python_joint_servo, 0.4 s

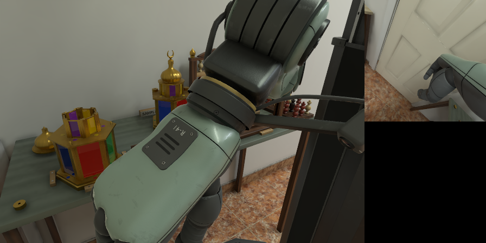R joints -73 -16 130 -21 -79 23, 247 342 192, 11 0 -99, 69 72 7, 20, tips 19 29 149, 20 84 150, 8 52 90, -13 49 80. Torso joints 753. Base. Camera 201 469 423, 14 -89 -43, -99 -15 -1
arm.servo_j([-1.279, -0.278, 2.276, -0.368, -1.374, 0.400])
arm.gripper.move(0.020)
arm.move_thumb(0.019, 0.029, 0.149)
arm.move_index(0.020, 0.084, 0.150)
arm.move_middle(0.008, 0.052, 0.090)
arm.move_ring(-0.013, 0.049, 0.080)
torso.move(0.753)
base.move(0.000, 0.000, 0.000)

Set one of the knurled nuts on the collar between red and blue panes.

arm.servo_j([-0.952, -0.258, 2.349, -0.225, -1.409, 0.123])
arm.move_index(0.020, 0.083, 0.150)
arm.move_middle(0.008, 0.052, 0.089)
